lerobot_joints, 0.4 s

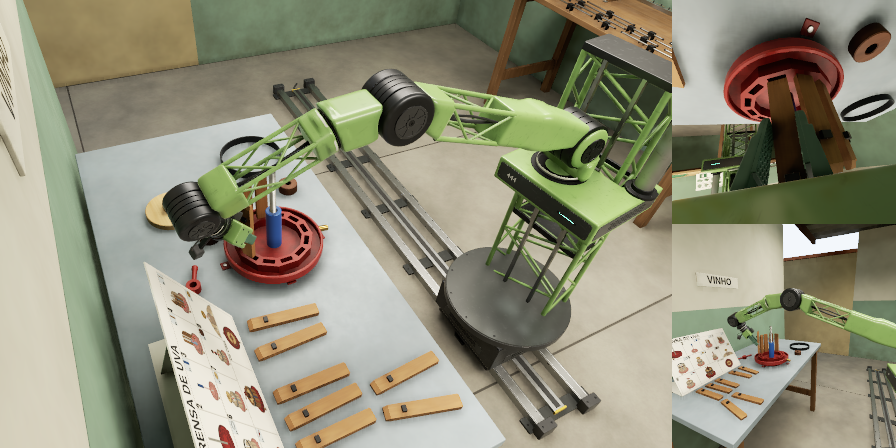R joints 7 66 47 -18 101 152, 1008 -186 937, -56 -24 -79, 39 -92 0, 29. Torso joints 638. Base. Camera 1349 596 1819, -44 -57 -70, -83 56 7
{"j1.pos": 6.8, "j2.pos": 65.6, "j3.pos": 46.8, "j4.pos": -17.9, "j5.pos": 100.7, "j6.pos": 152.1, "grip.pos": 27, "t1.pos": 638.4, "forward.pos": 0.0, "left.pos": 0.0, "turn_left.pos": 0.0}

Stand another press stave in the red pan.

{"j1.pos": 6.8, "j2.pos": 65.7, "j3.pos": 47.3, "j4.pos": -18.1, "j5.pos": 100.8, "j6.pos": 152.2, "grip.pos": 14, "t1.pos": 638.4, "forward.pos": 0.0, "left.pos": -0.2, "turn_left.pos": 0.0}
